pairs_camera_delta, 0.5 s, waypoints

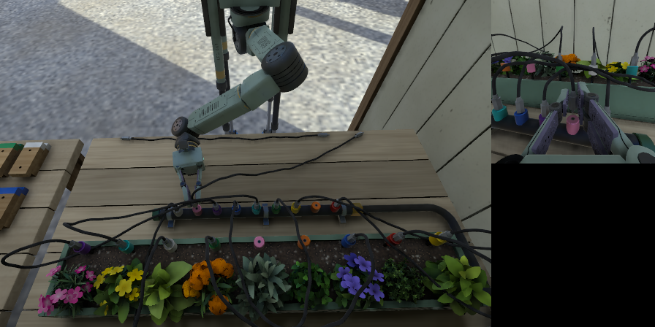R -141 91 670, 21 81 -55, -98 18 -10, 14. Base. Camera 716, -2 -55 -83

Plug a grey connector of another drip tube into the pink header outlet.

position x=+0 y=+3 z=+5 grip=-14 | base forward=+0 left=+0 turn_left=+0.0
